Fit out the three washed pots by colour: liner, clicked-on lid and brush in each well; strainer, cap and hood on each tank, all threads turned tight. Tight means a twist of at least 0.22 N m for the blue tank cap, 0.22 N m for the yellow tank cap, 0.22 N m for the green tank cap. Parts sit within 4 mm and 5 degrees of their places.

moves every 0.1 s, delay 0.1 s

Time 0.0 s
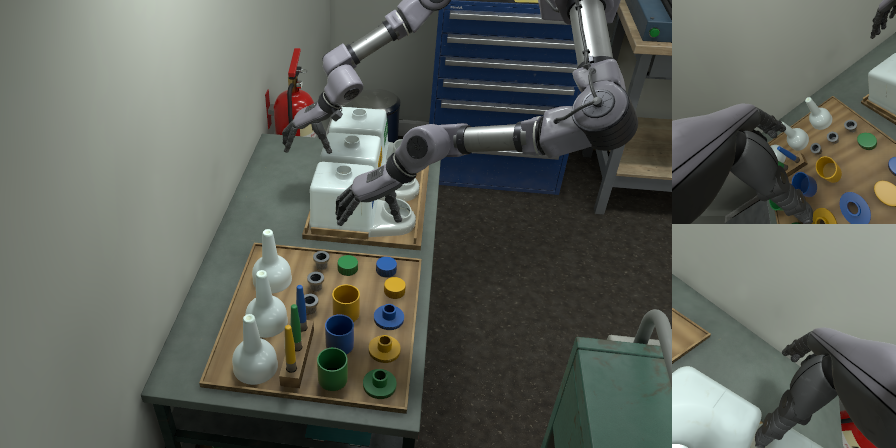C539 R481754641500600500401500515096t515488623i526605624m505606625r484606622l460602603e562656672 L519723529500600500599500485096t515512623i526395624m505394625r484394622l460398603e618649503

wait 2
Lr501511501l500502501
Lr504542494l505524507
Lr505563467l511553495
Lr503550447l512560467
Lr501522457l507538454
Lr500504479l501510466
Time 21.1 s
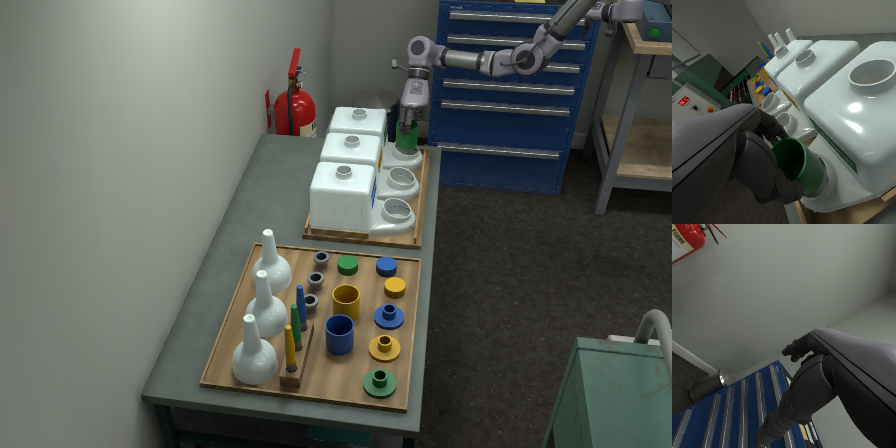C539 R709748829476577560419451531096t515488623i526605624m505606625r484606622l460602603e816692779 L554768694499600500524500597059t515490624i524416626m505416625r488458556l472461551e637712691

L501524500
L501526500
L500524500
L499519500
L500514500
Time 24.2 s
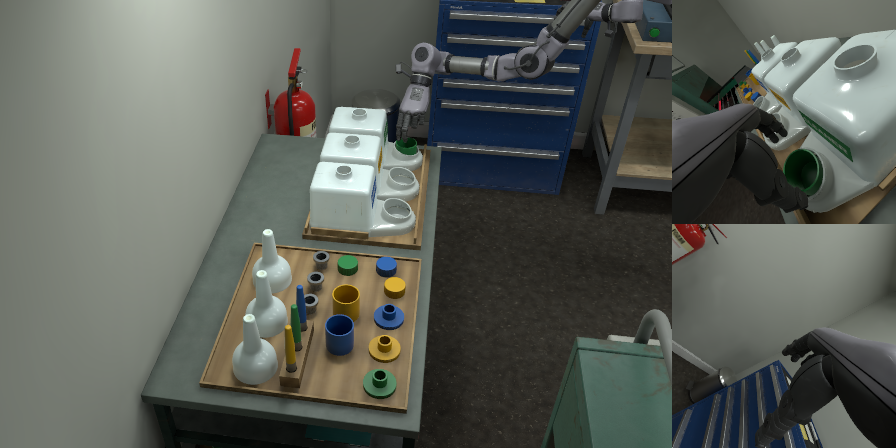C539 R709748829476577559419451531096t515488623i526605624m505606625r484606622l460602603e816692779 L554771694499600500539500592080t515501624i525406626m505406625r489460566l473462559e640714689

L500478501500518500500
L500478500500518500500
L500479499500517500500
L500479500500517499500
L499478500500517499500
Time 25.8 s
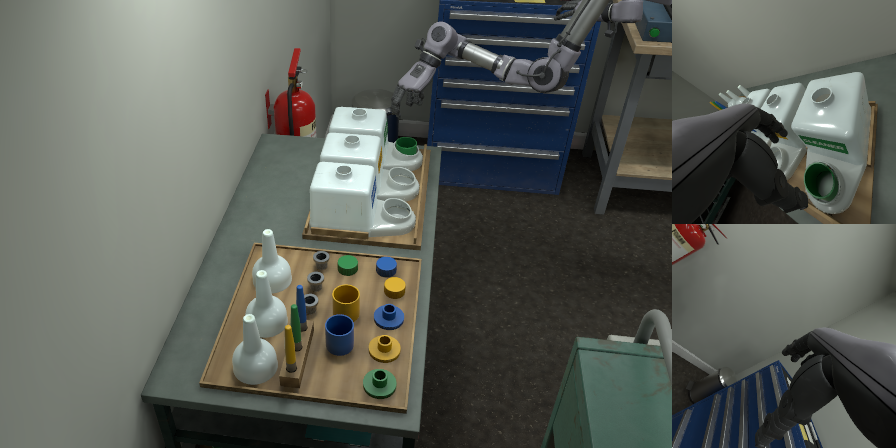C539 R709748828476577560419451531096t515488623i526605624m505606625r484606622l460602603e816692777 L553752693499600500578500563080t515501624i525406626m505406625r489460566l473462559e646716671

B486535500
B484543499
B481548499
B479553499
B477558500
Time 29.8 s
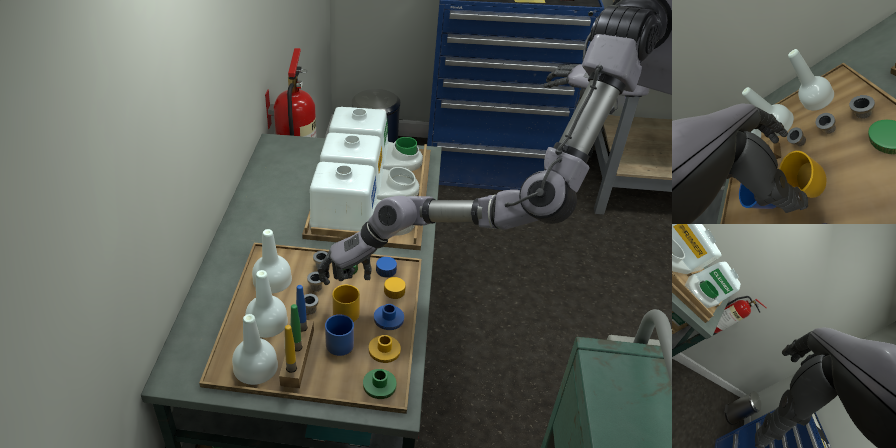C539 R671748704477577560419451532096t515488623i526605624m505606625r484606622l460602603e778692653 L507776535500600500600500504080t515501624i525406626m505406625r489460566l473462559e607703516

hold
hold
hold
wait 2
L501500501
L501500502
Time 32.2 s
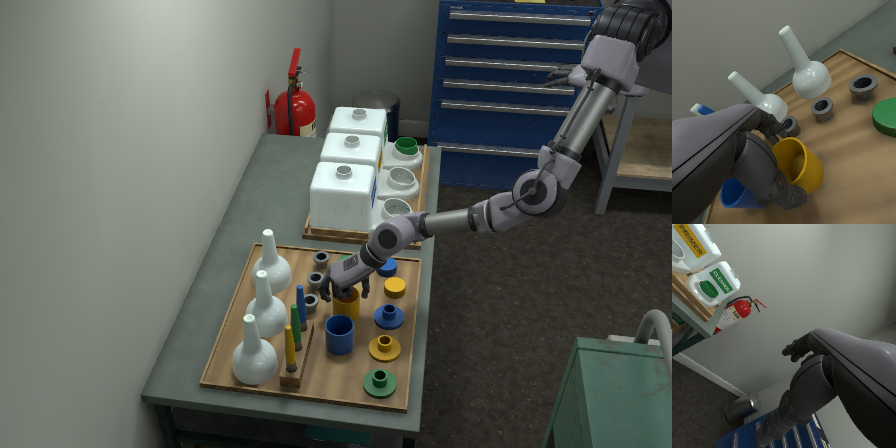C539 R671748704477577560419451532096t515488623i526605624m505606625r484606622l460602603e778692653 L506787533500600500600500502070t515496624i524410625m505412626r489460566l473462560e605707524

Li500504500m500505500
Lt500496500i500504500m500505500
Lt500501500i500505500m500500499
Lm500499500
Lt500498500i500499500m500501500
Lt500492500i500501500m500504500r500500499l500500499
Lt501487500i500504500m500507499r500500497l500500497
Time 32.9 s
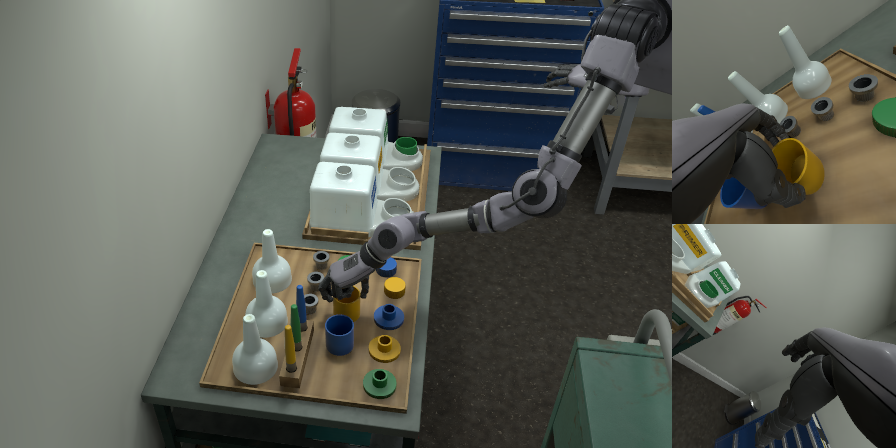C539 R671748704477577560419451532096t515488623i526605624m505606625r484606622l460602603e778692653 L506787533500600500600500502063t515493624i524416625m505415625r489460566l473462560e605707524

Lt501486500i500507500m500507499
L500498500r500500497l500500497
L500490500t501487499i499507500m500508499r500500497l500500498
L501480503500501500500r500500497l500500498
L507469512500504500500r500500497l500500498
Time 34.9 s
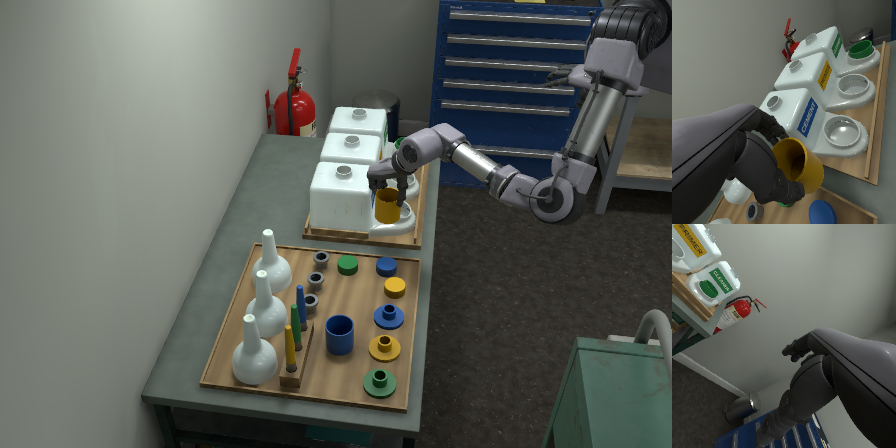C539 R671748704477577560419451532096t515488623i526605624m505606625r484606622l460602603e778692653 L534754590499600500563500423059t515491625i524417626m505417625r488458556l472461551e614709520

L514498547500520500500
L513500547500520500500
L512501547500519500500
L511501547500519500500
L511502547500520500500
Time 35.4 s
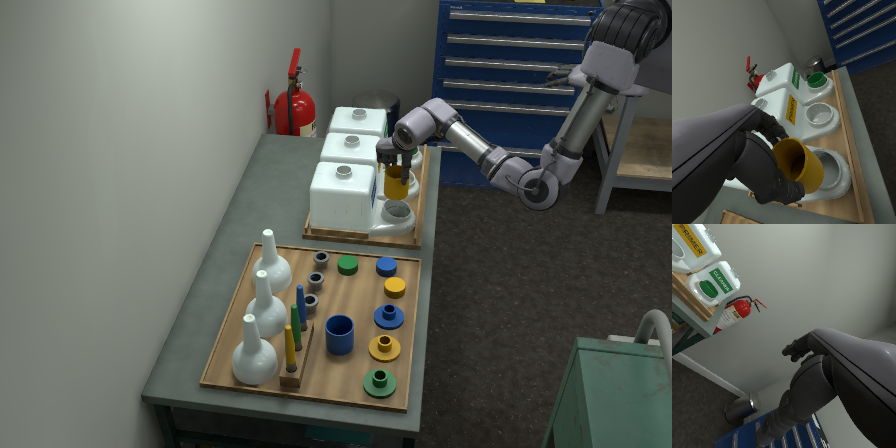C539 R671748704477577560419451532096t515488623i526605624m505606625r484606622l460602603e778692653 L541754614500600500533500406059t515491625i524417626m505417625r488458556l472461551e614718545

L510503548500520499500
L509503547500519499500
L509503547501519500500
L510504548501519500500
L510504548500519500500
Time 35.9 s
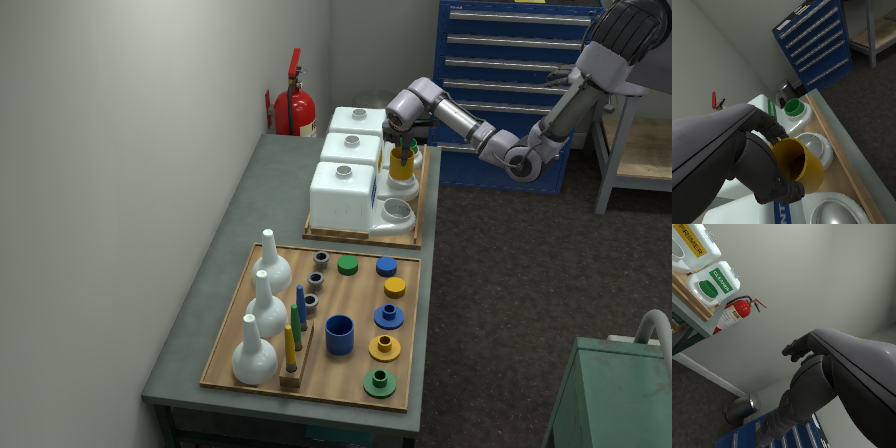C539 R671748704477577560419451532096t515488623i526605624m505606625r484606622l460602603e778692653 L546756638500600501499501400059t515491625i524417626m505417625r488458556l472461551e612718572

L509503550500516500500
L509503549500513500500
L507503539500507500500
L505502528500503500500
L503502514
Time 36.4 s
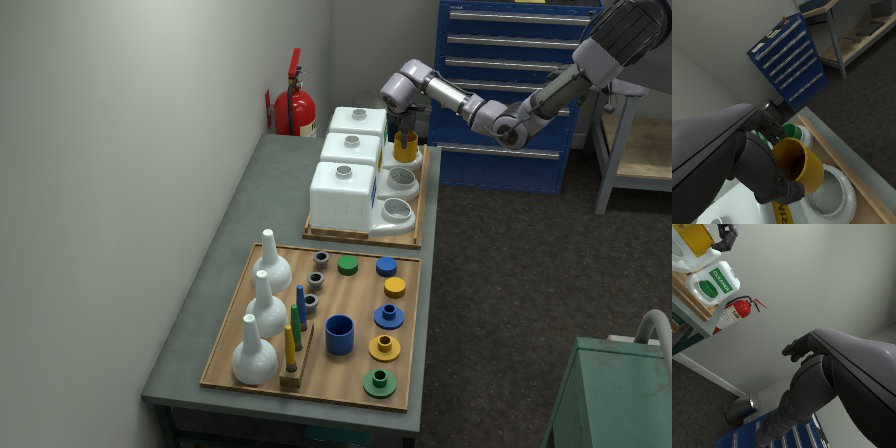C539 R671748704477577560419451532096t515488623i526605624m505606625r484606622l460602603e778692653 L550757661501600500476500403059t515491625i524417626m505417625r488458556l472461551e609709595

hold
L500500500
hold
L499500499
L497502491
L494505483
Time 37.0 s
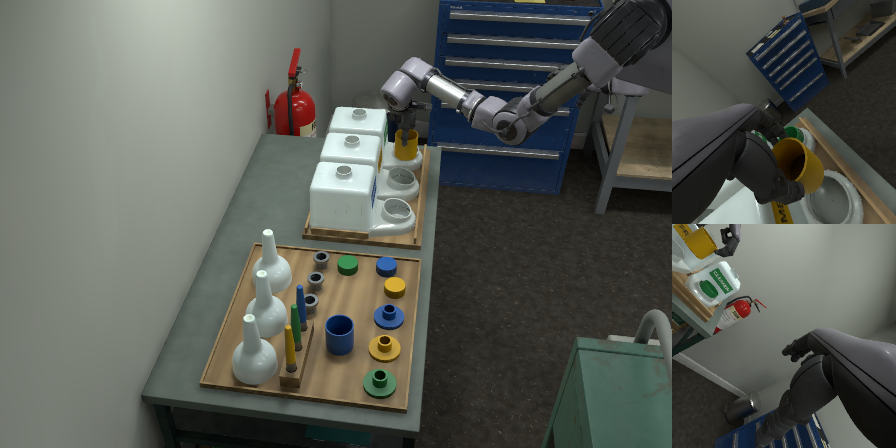C539 R671748704477577560419451532096t515488623i526605624m505606625r484606622l460602603e778692653 L551758664501600500476500403059t515491625i524417626m505417625r488458556l472461551e609708597

L492511480
L493516481
L496516488
L499514495501500500500
L500511501
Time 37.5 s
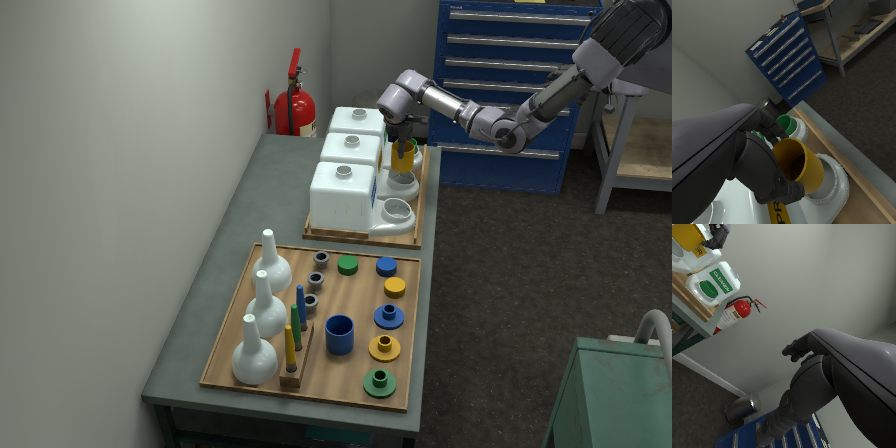C539 R671748704477577560419451532096t515488623i526605624m505606625r484606622l460602603e778692653 L548764655501600500476500403059t515491625i524417626m505417625r488458556l472461551e607710591

L500511501
L500513500
L500517500
L500522500
L499523500
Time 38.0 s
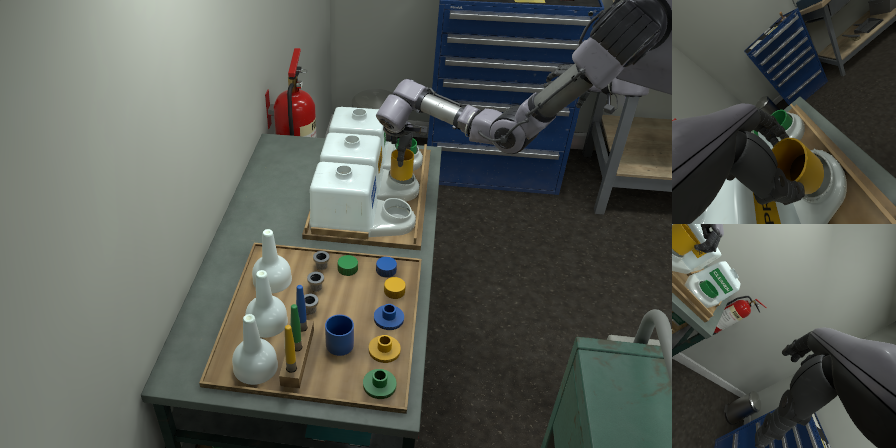C539 R671748704477577560419451532096t515488623i526605624m505606625r484606622l460602603e778692653 L548771655501600501476501403059t515491625i524417626m505417625r488458556l472461551e606710591

L500524500
L500522500
L500517500
L500512500
L500506499
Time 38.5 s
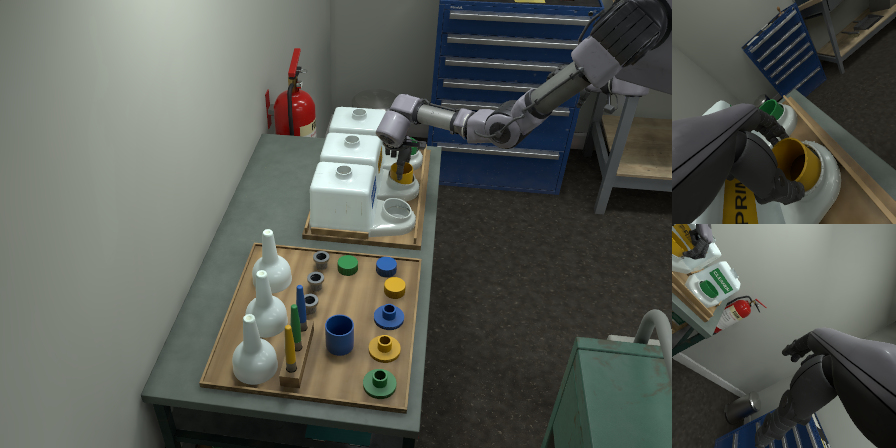C539 R671748704477577560419451532096t515488623i526605624m505606625r484606622l460602603e778692653 L548782656501600501476501403059t515491625i524417626m505417625r488458556l472461551e603707593

L500502500
hold
hold
Lt500493500i500503500m500504500
Lt500499500i500501500m500501500
Lt500501500i500499500m500499500
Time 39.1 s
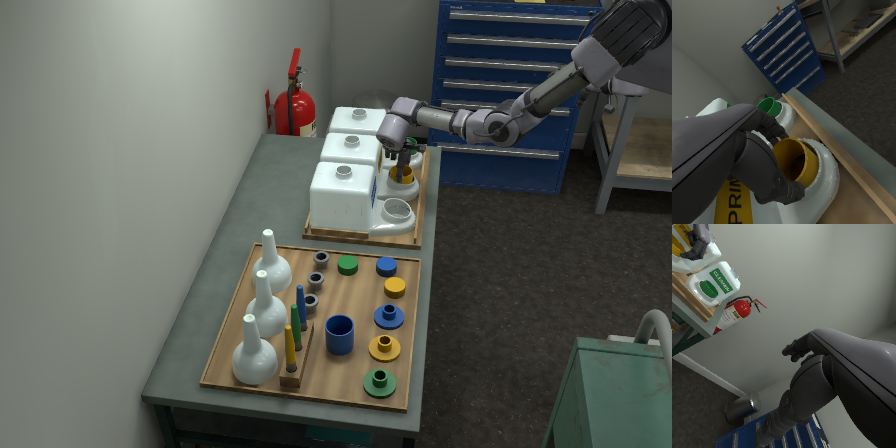C539 R671748704477577560419451532096t515488623i526605624m505606625r484606622l460602603e778692653 L548783655501600501476501403060t515491625i524417626m505416625r488458556l472461551e603707593

hold
Lt500501500i500499500m500499500
Li500498500m500498500
Lt500505500i500495500m500494500
Lt500505500i501494500m500491500r500501505l500501504
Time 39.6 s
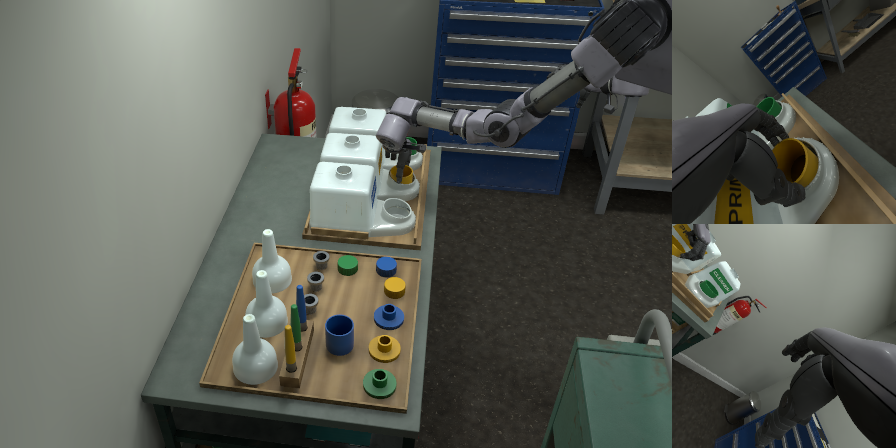C539 R671748704477577560419451532096t515488623i526605624m505606625r484606622l460602603e778692653 L548783655501600501476501403064t515494625i524415626m505415625r488458556l472461551e603707593

Lm500494500r500502506
Lm500498500r500501507l500501505
Lr500501505l500501505
Lm500501500r500500504
hold
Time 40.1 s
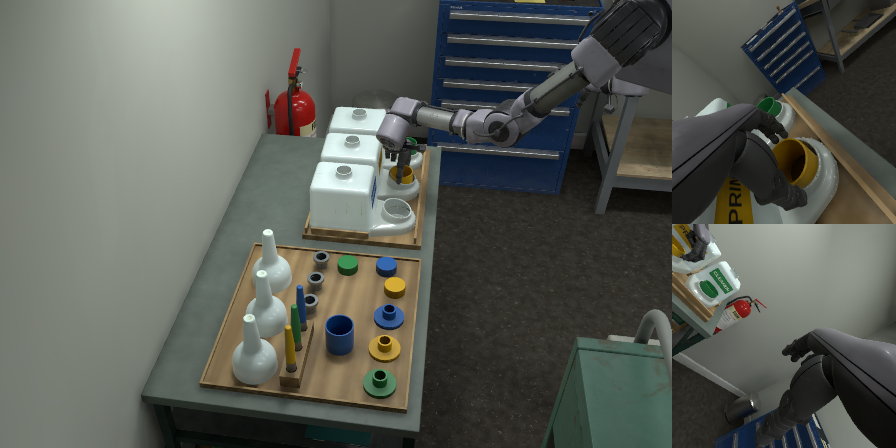C539 R671748704477577560419451532096t515488623i526605624m505606625r484606622l460602603e778692653 L548783655501600501476501403075t515498625i525409626m505407626r489460564l473462557e603707593

hold
L500489500t500502500i500497500m500498500
L500477498
L498466490500497500500
L496463478499494500500
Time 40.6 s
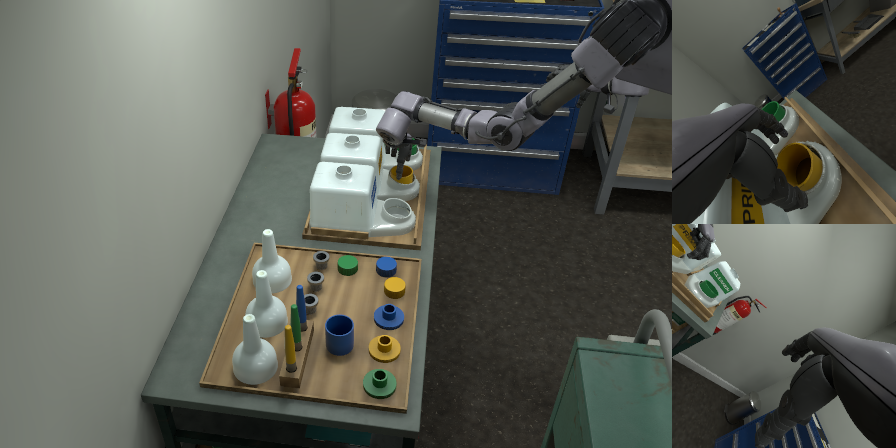C539 R671748704477577560419451532096t515488623i526605624m505606625r484606622l460602603e778692653 L548777655500600501476501403079t515500624i525406626m505406626r489460566l473463559e604708592

L494465465499488500500
L493472456500483499500
L493480452500480499500
L493485454500480499500
L492488454500479500500
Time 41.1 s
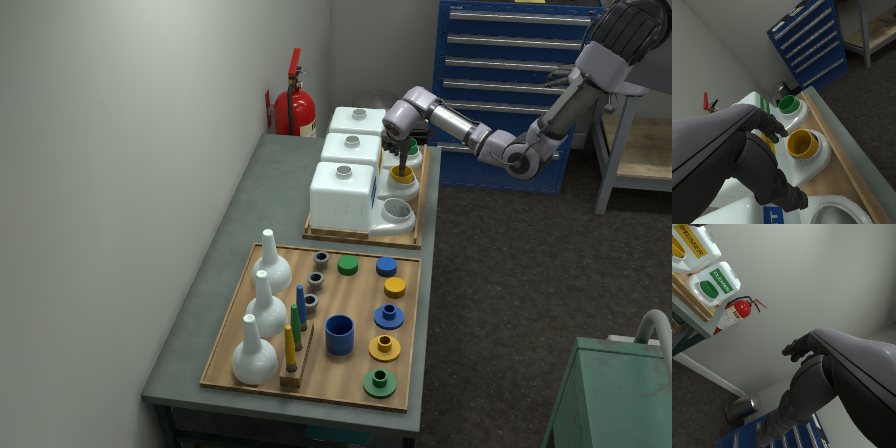C539 R671748704477577559419451532096t515488623i526605624m505606625r484606622l460602603e778692653 L545763636500600501502501400079t515501624i525406626m505406626r489460566l473463559e611717574

L491491454500479500500
L491494454499480500500
L491495454499480500500
L491496454500479500500
L490498453500479500500
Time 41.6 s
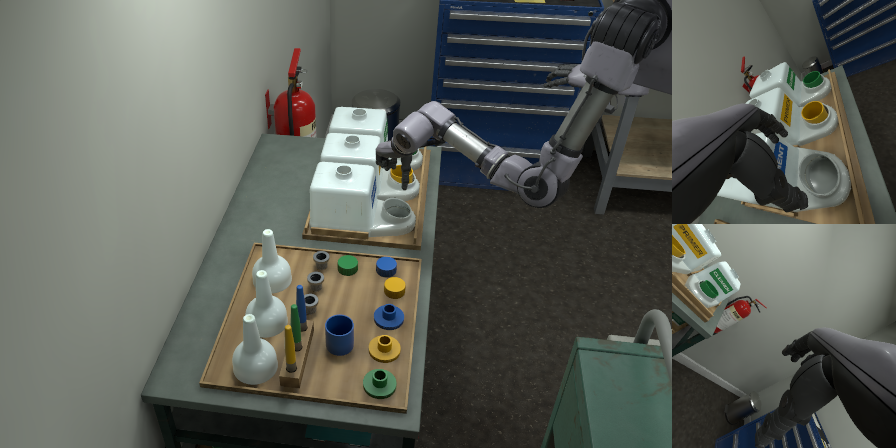C539 R671748704476577560419451532096t515488623i526605624m505606625r484606622l460602603e778692653 L540758613500600500538500407079t515501624i525406626m505406626r489460566l473463559e615719550

L489500454500480500500
L489501455500480500500
L488503455500480500500
L488505455500480500500
L487506455499479500500
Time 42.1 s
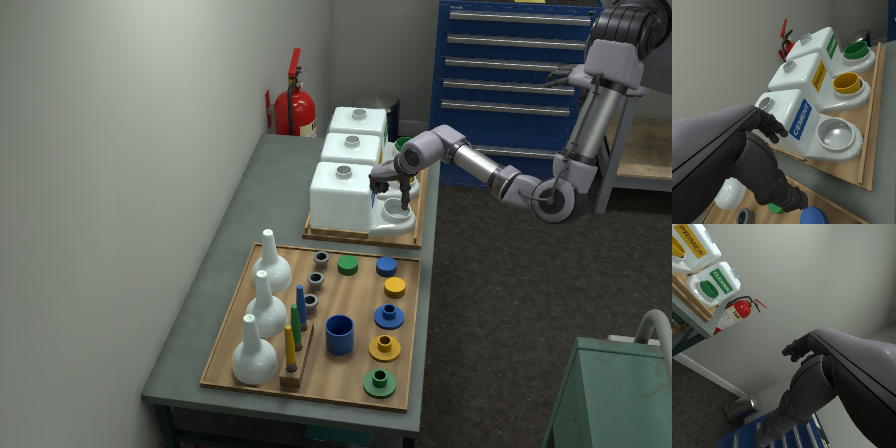C539 R671748704476577559419451532096t515488623i526605624m505606625r484606622l460602603e778692653 L535759589500600501568500427079t515501624i525406626m505406626r489460566l473463559e617712525

L486507456499479500500
L485508456500480500500
L485509456500480500500
L484510456499479500500
L484510458499479501500
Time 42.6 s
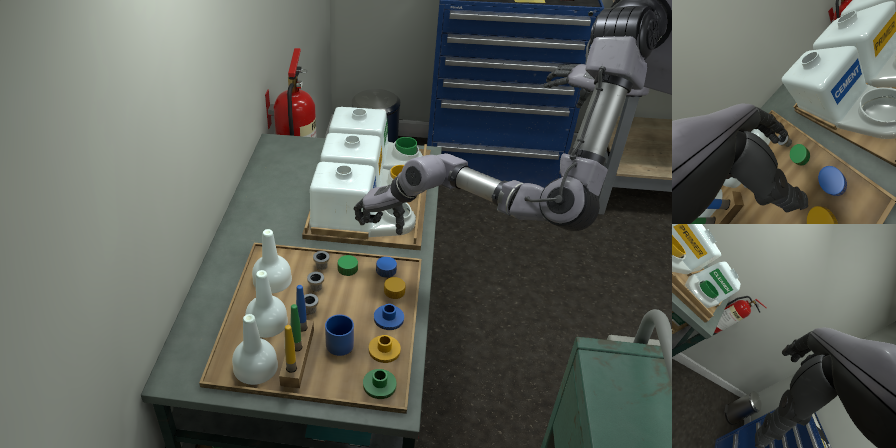C539 R671748704476577560419451532096t515488623i526605624m505606625r484606622l460602603e778692653 L528763566501600500590500456079t515501624i525406626m505406626r489460566l473463559e616703510

L483510458500480501500
L483511457500480500500
L482511457500479500500
L482510460499479501500
L482511458499479501500
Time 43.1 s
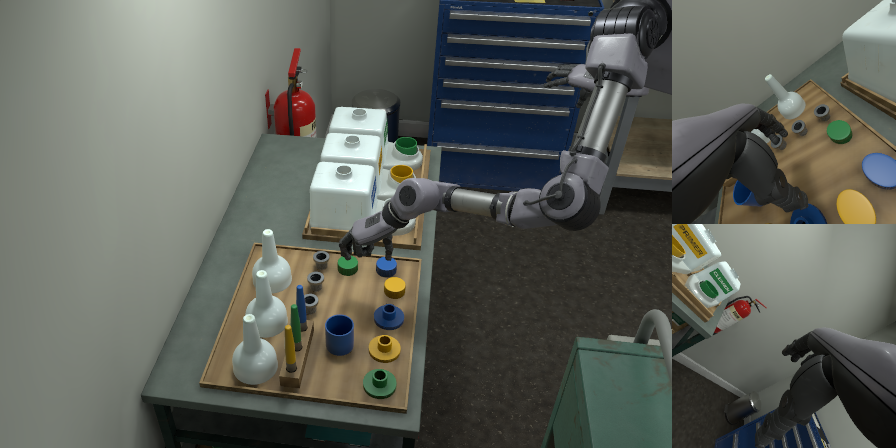C539 R671748704477577560419451532096t515488623i526605624m505606625r484606622l460602603e778692653 L519768544500600501600500491079t515501624i525406626m505406626r489460566l473463559e614698505

L481511458499480500500
L481511459500480500500
L480511459500480500500
L479512455499482500500
L479512455499487500500
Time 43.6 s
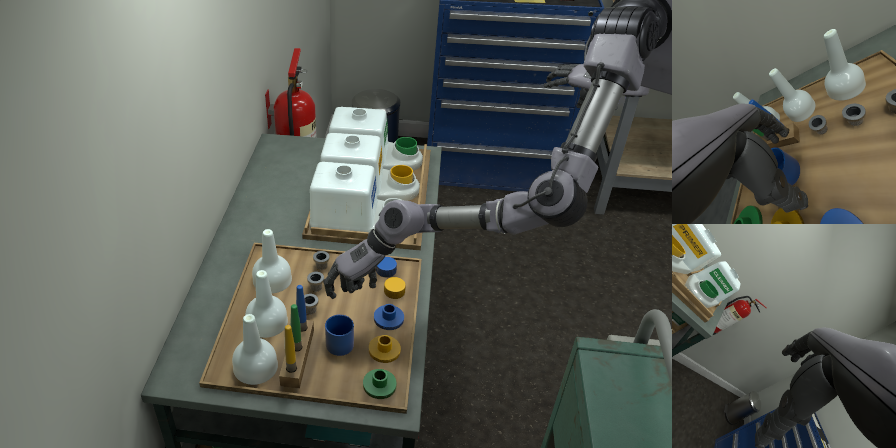C539 R671748704477577560419451532096t515488623i526605624m505606625r484606622l460602603e778692653 L509774523500600501596499526079t515501624i525406626m505406626r489460566l473463559e609698509

L482510462499492501500
L488507474
L494505487499499500500
L498502495
hold
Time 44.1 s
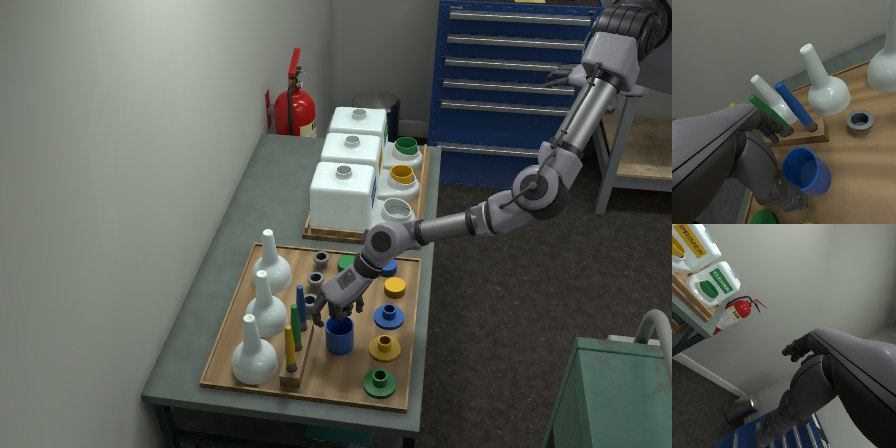C539 R671748704477577560419451532096t515488623i526605624m505606625r484606622l460602603e778692653 L502778508500600500593500536079t515501624i525406626m505406626r489460566l473463559e602699514

hold
L500506500t500499500m500501500
L500513501i500499500
L500518501t501495501i500501500m500503500r500500499l500500499
L500518500t500499500i500500499m500501500r500500501l500500501
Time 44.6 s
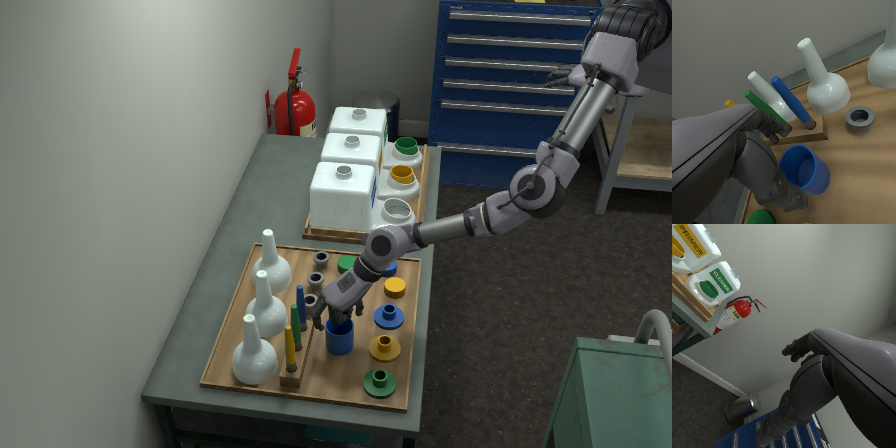C539 R671748704477577560419451532096t515488623i526605624m505606625r484606622l460602603e778692653 L502781508500600500593500536079t515500625i525406626m505407626r489460566l473463559e601700517

L500516500i500499500
L500513500t500496500i500501500m500502500r500500499l500499500
L500508500t500501500i500502500m500500499r500500499l500500499
Lt500498500i500502500m500502500
Lt500502500i500501500m500499500r500500501l500501500
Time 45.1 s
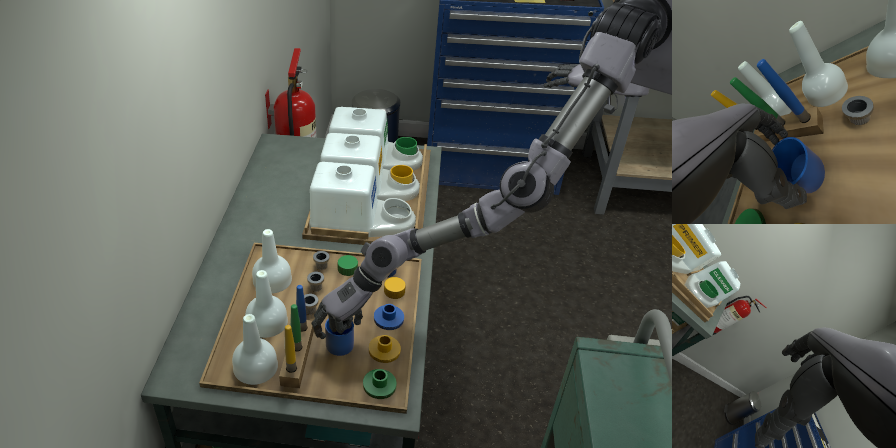C539 R671748704477577560419451532096t515488623i526605624m505606625r484606622l460602603e778692653 L502787508500600500593500536074t515497625i525408625m505409625r489460565l473462559e598703524

hold
Lt500501500i500501500m500502500
Lt500497500i500504500m500505500
Li500504500
Li500505500m500505500
Lt500497500i500505500m500505500
Li500505500m500505500
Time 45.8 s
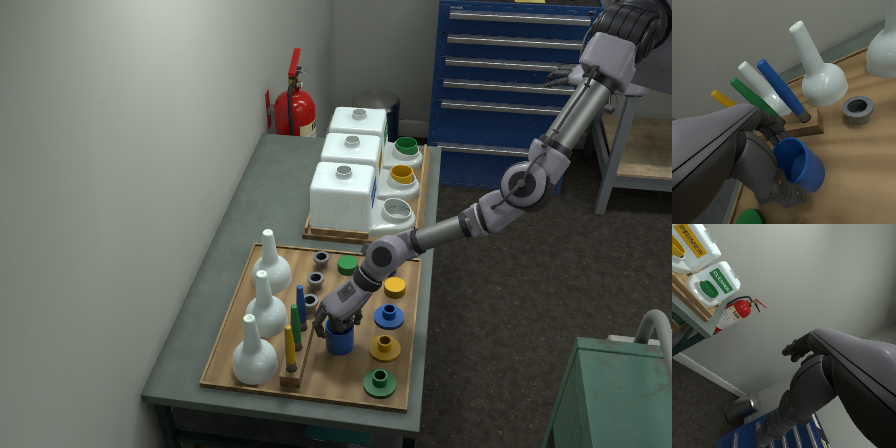C539 R671748704477577560419451532096t515488623i526605624m505606625r484606622l460602603e778692653 L502787508500600500593500536067t515495625i524412625m505414625r489460566l473463559e598703524

Lt500497500i500505500m500505500
Lt500502500i500505500m500500499
Lt500501500i500500499m500501500
Lt500495500i500501500m500502500r500500499
Lt501488500i500503500m500505500r500500497l500499498
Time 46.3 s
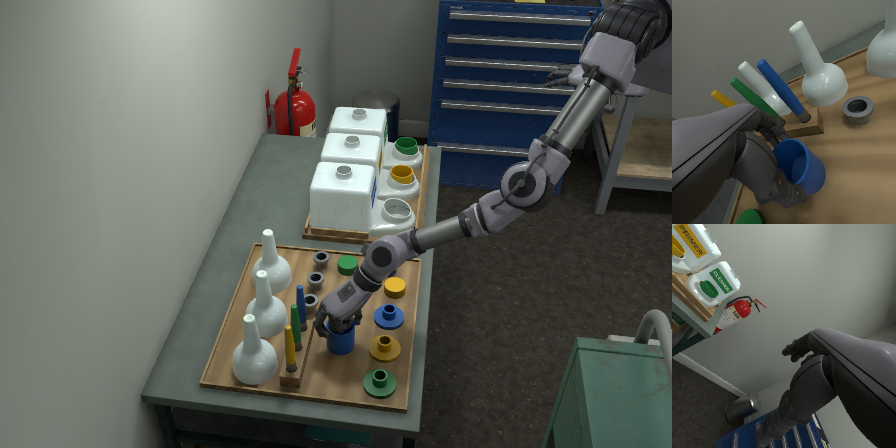C539 R671748704477577560419451532096t515488623i526605624m505606625r484606622l460602603e778692653 L502787508500600500593500536063t515496625i524418625m505417625r489460566l473463559e598703524

Lt501486500i500506500m500506499l500500497
L500498500r500500497
L500490501t500487499i499508499m500508498r500500497l500500498
L501480503500499500500l500500498
L506471513500496500500r500500497l500500498
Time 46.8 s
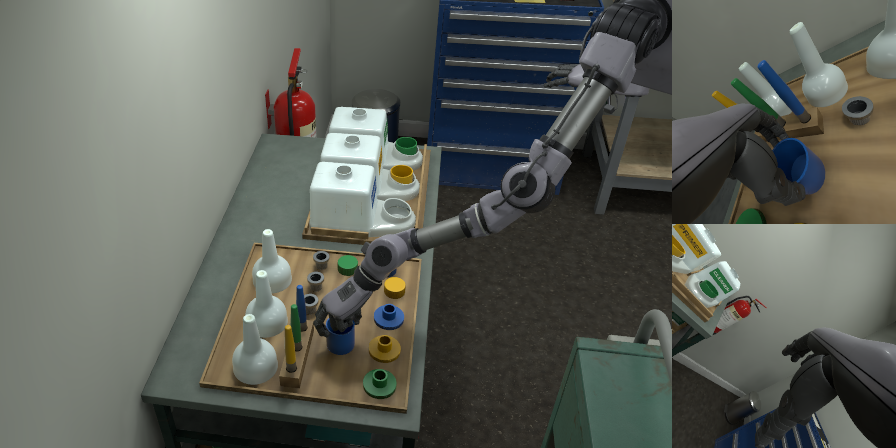C539 R671748704477577560419451532096t515488623i526605624m505606625r484606622l460602603e778692653 L503786508500600500593500536060t515493625i524418625m505418625r489460562l473463556e599703523

L512468526500493500500t501487499i500506500m500507499l500500498
L519471539501489500500r500499497l500499498
L521477544501486500500
L523481549500484500500
L523485550500484499500r500499498l500499498
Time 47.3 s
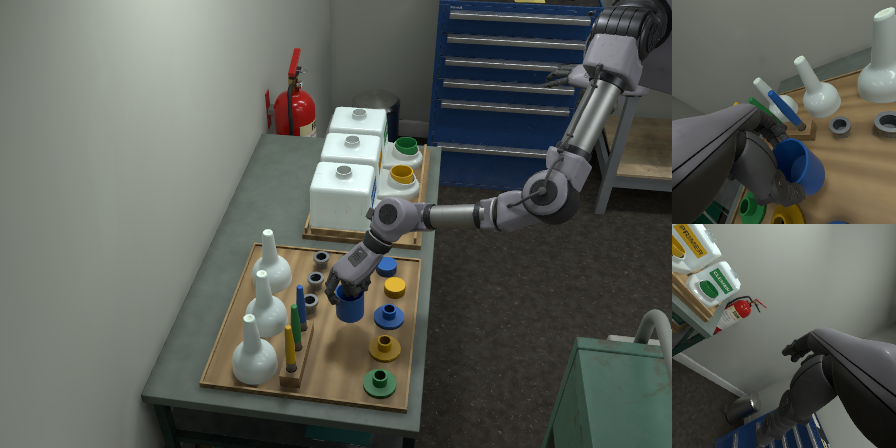C539 R671748704477577560419451532096t515488623i526605624m505606625r484606622l460602603e778692653 L509772522499600500587501550060t514493624i524419625m505419625r488459558l473462553e608701513

L523487551501484499500
L524489552501483499500
L523491551500483499500
L521491553500484499500t502487500r500499500l500499499
L520492554500484499500
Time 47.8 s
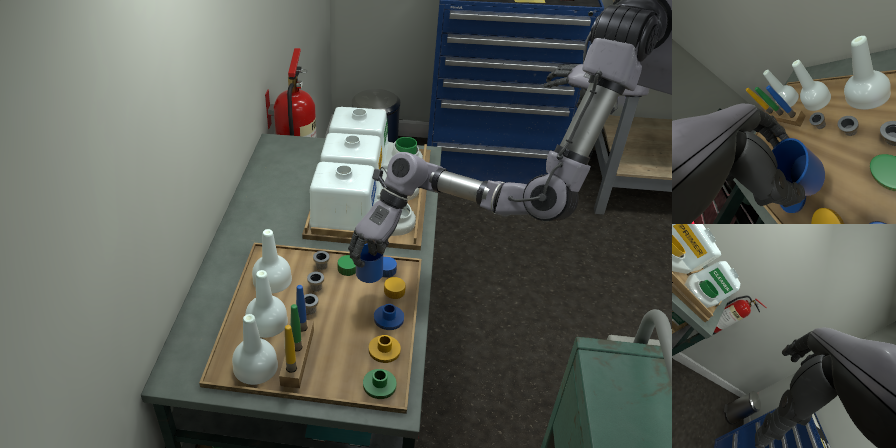C539 R671748704477577560419451532096t515488623i526605624m505606625r484606622l460602603e778692653 L521765547500600500569500573060t515493624i524419625m505419625r488458556l472461551e613713529

L520492555500484500500
L519493555500484500500
L518493555500484499500
L516493554500484499500
L514493555500484499500
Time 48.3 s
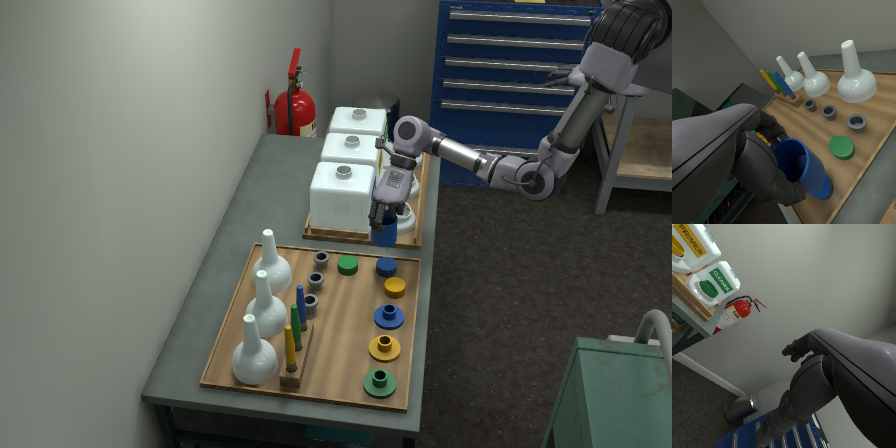C539 R671748704477577560419451532096t515488623i526605624m505606625r484606622l460602603e778692653 L531761575500600500546500589060t516493624i524419625m505419625r488457556l472460550e616720560

L512495554500486499500
L510495550500489500500
L507496539500493500500
L504497528
L502499514
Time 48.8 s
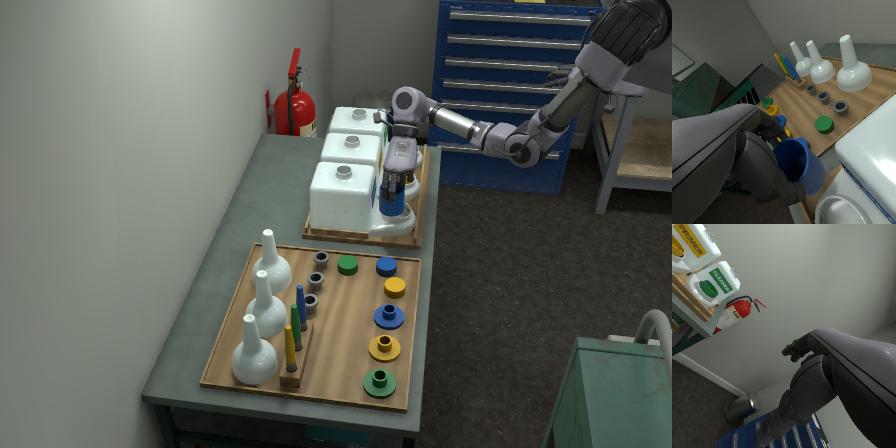C539 R671748704477577560419451532096t515488623i526605624m505606625r484606622l460602603e778692653 L537758601500600500525500597060t516493624i524419625m505419625r488457556l472460550e614715586

hold
Lt500487499
hold
hold
hold
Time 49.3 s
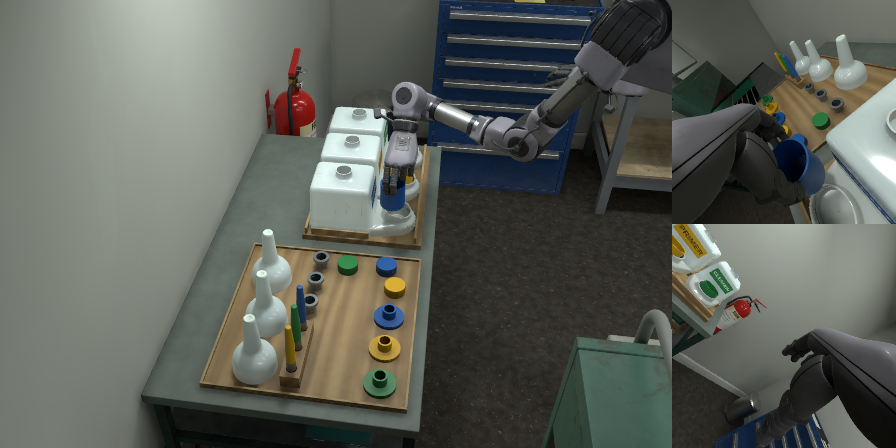C539 R671748704477577560419451532096t515488623i526605624m505606625r484606622l460602603e778692653 L537758604500600500524500597060t515493624i524419625m505419625r488457556l472460550e614714589

L503501509500499500500
L507503519500499501500
L511508529
L512512530500500502500
L509515522
